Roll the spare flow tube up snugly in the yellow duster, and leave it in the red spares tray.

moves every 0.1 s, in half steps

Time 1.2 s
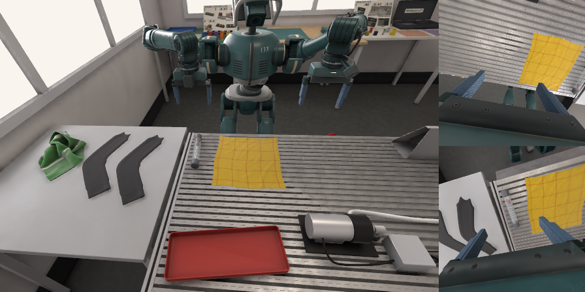C541 R472602427499600499600500493110e426558488 L581592403500600499400500508110e618550466

B501527502
B501523502
B501516502
B501510501
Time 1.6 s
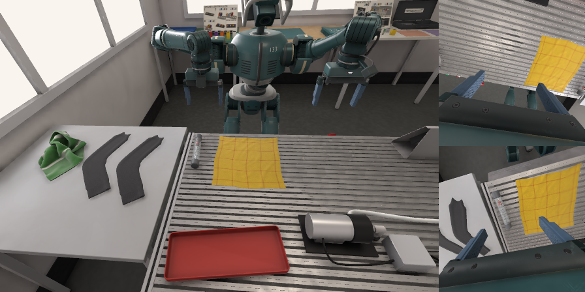C541 R481602426499600499600501493110e436558486 L590592402500600499400500507110e628550465

hold
hold
hold
hold
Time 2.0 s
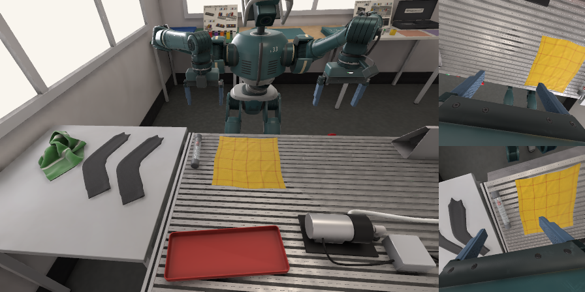C541 R481602426500600499600500493110e437558486 L590592402500600499400500507110e629550465

hold
R485536495500498500487 L493526522500524500488
R470574488500496500474 L486550542500550500477
R462594484502494499500 L483562551500562500500
